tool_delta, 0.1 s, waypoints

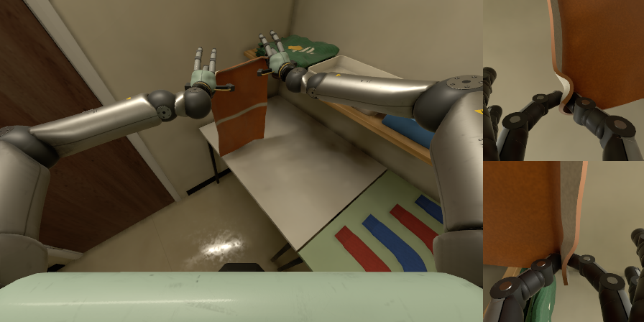R 109 295 764, -32 6 94, -16 -99 1, 0, tips 0 -10 144, 23 78 145, 0 7 148, -23 78 145. L -119 297 606, -2 18 98, -8 98 -18, 0, tips 0 10 145, 23 -78 145, 0 -7 148, -23 -78 145. Base. Head 0 53. Camera 1544, 0 80 60, 100 0 0

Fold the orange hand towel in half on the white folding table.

R499492493503501499500t500533478i500501500m500451458r500500500 L504509495504500502501t500466477i500500500m500548458r500499500 B501500501 E499500
